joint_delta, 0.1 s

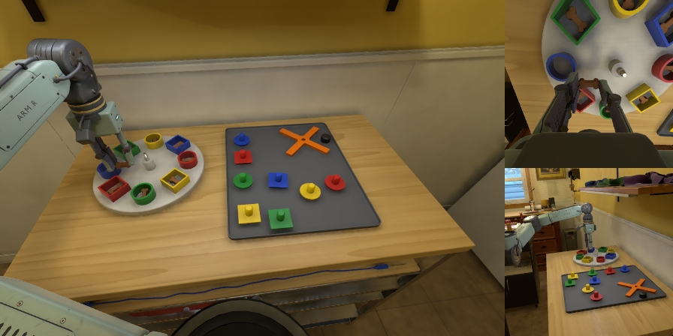R joints -75 103 80 87 -103 -100 -18, 699 274 948, 0 -1 -100, 6 -100 1, 34. Torso joints 616. Base. Head -7 45. Camera 236 -10 1348, 70 -9 -71, -13 -99 0

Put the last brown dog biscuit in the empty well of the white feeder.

R521499518410521498581497 B500500500
